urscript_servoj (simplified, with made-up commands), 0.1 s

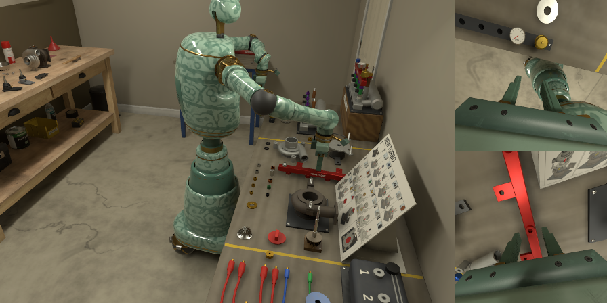R joints 88 85 -104 96 -117 82 -164, 374 -529 69, -1 0 -100, -48 -88 0, 44. L joints 90 36 -95 135 115 -106 109, 302 113 142, 0 0 -100, -41 -91 0, 41. Torso joints 375. Base. Camera -260 -1655 851, 18 85 -50, 98 -21 0
right: servoj([1.5353, 1.4915, -1.8088, 1.6721, -2.0349, 1.4379, -2.8641])
right: rq_move(154)
left: servoj([1.5719, 0.6294, -1.6573, 2.3578, 2.0051, -1.8449, 1.8987])
left: rq_move(161)
set_torso([0.375])
set_base([0.000, 0.000, 0.0000])

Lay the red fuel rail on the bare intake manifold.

right: servoj([1.5117, 1.4757, -1.8171, 1.6562, -2.0220, 1.3981, -2.8479])
left: servoj([1.5717, 0.6288, -1.6572, 2.3563, 2.0055, -1.8449, 1.8978])
set_base([0.000, 0.000, -0.0003])
